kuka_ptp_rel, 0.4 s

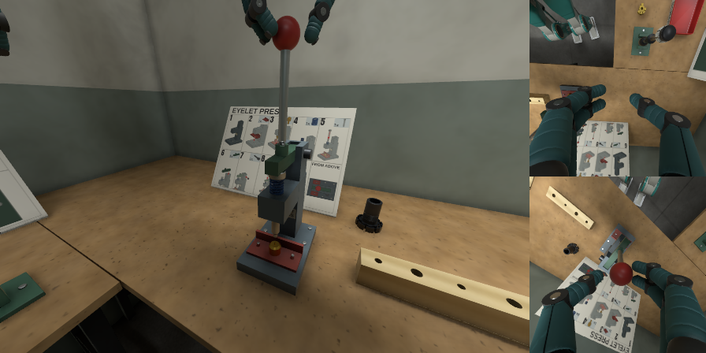R joints 130 35 -76 82 112 -97 -40, 457 38 364, 0 -1 -100, -45 89 -1, 40, tips 0 -29 145, 12 28 146, -12 28 147. L joints 88 107 -43 128 118 -98 -55, 337 328 339, 1 -2 -100, 25 97 -1, 33, tips 0 25 145, 12 -24 147, -12 -25 147. Torso joints 432. Base. Head 11 23. Camera 194 18 281, 90 17 -39, 19 -98 0

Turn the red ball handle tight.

R: PTP_REL {A1 -3.62, A2 -1.86, A3 5.87, A4 -1.25, A5 -4.02, A6 -4.30, A7 -49.48}
L: PTP_REL {A1 -0.06, A2 0.00, A3 -0.04, A4 0.01, A5 -0.03, A6 0.05, A7 -0.03}
L: GRIP(32.9)
